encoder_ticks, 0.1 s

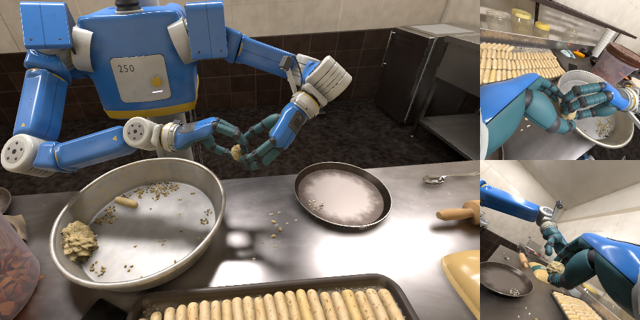R joints 48 19 -60 107 9 -20 51, 462 251 180, 20 77 -60, 35 52 78, 26, tips 15 25 124, 21 66 126, 4 66 126. L joints 10 68 2 107 112 -72 30, 473 271 192, -35 -75 -56, -94 23 26, 55, tips 15 -13 125, 21 -82 126, 4 -83 125. Torso joints 625. Base. Camera 940 203 507, -80 9 -60, 14 99 -5
2589,2265,1363,3263,2154,1815,2627,26,15,25,124,21,66,126,4,66,126,2156,2821,2075,3266,3324,1229,2390,55,15,-13,125,21,-82,126,4,-83,125,625,0,0,2048

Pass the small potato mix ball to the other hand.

2589,2265,1363,3263,2154,1816,2627,25,15,27,124,21,66,125,4,67,126,2144,2815,2066,3290,3310,1250,2400,52,15,-13,125,21,-81,126,4,-81,125,625,0,0,2048
